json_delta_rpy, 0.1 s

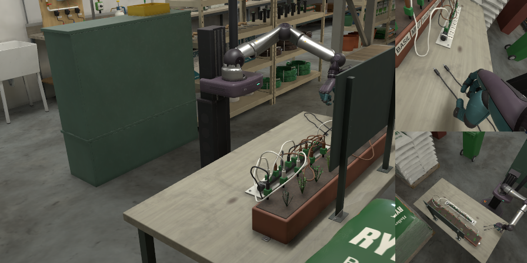R 536 218 119, 22 9 -97, -27 -95 -15, 6, tips 17 32 107, 18 62 108, 6 43 75, -10 40 66, -22 40 59. Base. Camera 1424 -1751 845, -64 67 -38, 74 67 -6

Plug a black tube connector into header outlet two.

{"arm": {"position": {"x": 5.3, "y": -7.6, "z": -4.6}, "rotation": {"roll": -2.2, "pitch": -1.6, "yaw": -3.1}}}
